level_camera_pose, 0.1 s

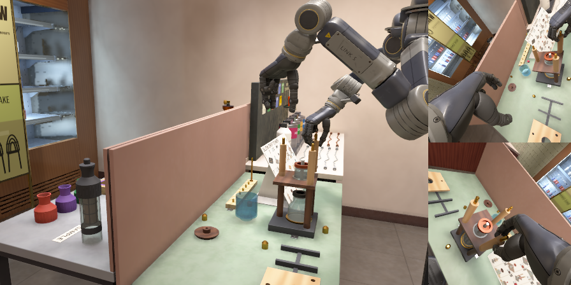R 377 254 1203, -2 100 -1, -99 -2 -14, 16, tips 14 32 124, 23 62 125, 6 63 125, -10 43 56, -22 42 51. L 176 86 882, 0 100 0, 48 0 -88, 72, tips 16 -3 124, 24 -90 126, 7 -90 125, -10 -40 66, -21 -39 59. Base. Camera 559, 0 21 98, 100 -1 0
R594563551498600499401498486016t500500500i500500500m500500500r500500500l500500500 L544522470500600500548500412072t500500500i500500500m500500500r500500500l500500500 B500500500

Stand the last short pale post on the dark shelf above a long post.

R594565551498600499401498486001t502517494i499491497m500491497r500500499 Lt500499500
